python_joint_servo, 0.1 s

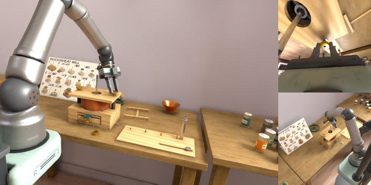R joints 0 26 -13 105 -22 60 121, 479 -176 187, -23 -37 -90, 86 -51 0, 30. Torso joints 517. Base. Camera -475 -470 499, 94 16 -30, 20 -98 10
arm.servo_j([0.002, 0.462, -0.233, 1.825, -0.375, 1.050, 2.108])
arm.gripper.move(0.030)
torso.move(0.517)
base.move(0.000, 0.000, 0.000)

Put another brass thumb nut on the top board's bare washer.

arm.servo_j([0.001, 0.464, -0.233, 1.822, -0.375, 1.051, 2.109])
arm.gripper.move(0.040)
